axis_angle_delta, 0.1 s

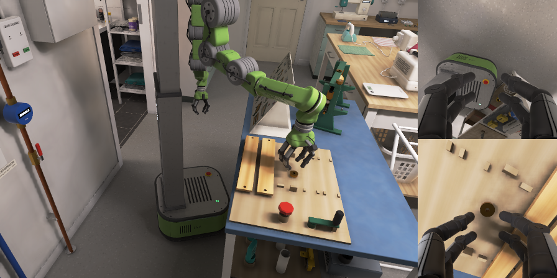R 280 -602 918, -1 0 -100, -100 -4 1, 39, tips 18 -28 147, 18 27 147, -18 27 146, -18 -27 146. L 134 388 604, -6 -20 -98, 98 19 -10, 40, tips 18 28 147, 18 -27 147, -18 -27 147, -18 27 147. Base. Camera -225 -1327 1574, 20 80 -56, 97 -22 3

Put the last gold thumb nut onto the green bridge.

right position: 0.0 -0.1 -2.4; rotation: -0.80 -0.28 0.53 0.4; gripper: 3.8; thumb: 0.0 0.0 0.0; index: 0.0 0.1 0.0; middle: 0.0 -0.1 0.0
left position: 0.0 0.0 0.0; gripper: 4.0; thumb: 0.0 0.0 0.0; index: 0.0 0.0 0.0; middle: 0.0 0.0 0.0; ring: 0.0 0.0 0.0
base: 0.0 0.0 0.0
